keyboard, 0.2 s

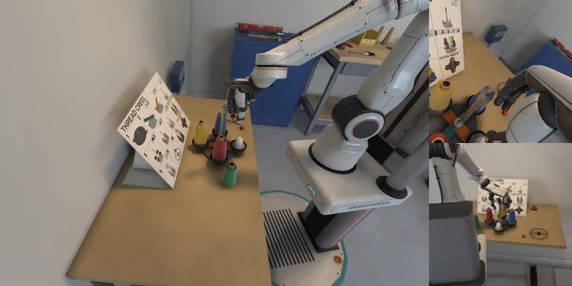R 122 468 704, -1 100 2, -21 -3 98, 52, tips 21 30 177, 33 103 178, 9 104 178, -14 57 94, -30 55 84. Base. Camera 666, 5 66 75, 100 -8 0

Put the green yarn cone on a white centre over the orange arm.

> d7 f9 s49 e11
